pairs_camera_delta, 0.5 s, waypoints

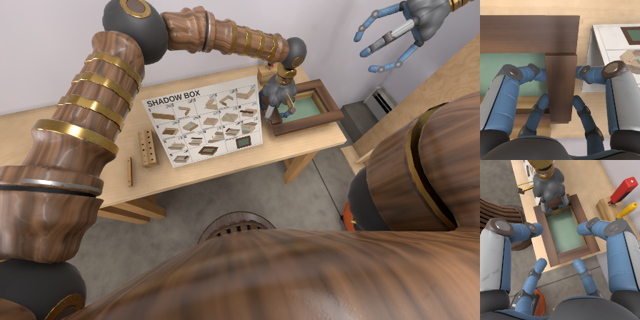R 417 -353 592, -66 31 68, 56 -41 72, 87, tips 0 -53 178, 54 0 179, 0 53 178, -53 0 179. L 148 -220 810, -4 36 93, -49 81 -34, 65, tips 0 46 178, 40 -2 178, 2 -39 178, -44 2 178. Base. Camera 744, 0 -42 -91

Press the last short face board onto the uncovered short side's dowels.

R: position x=+0 y=+0 z=+0 grip=-1 thumb thumb_x=+0 thumb_y=+0 thumb_z=+0 index index_x=+0 index_y=+0 index_z=+0 middle middle_x=-1 middle_y=+0 middle_z=+0 ring ring_x=+0 ring_y=+0 ring_z=+0 | L: position x=+0 y=+2 z=+1 rotation rx=-2.2 ry=+0.4 rz=-0.2 grip=-15 thumb thumb_x=+1 thumb_y=-13 thumb_z=-5 index index_x=-15 index_y=+12 index_z=-7 middle middle_x=-12 middle_y=+17 middle_z=-7 ring ring_x=+15 ring_y=-12 ring_z=-6 | base forward=+0 left=+0 turn_left=+0.0
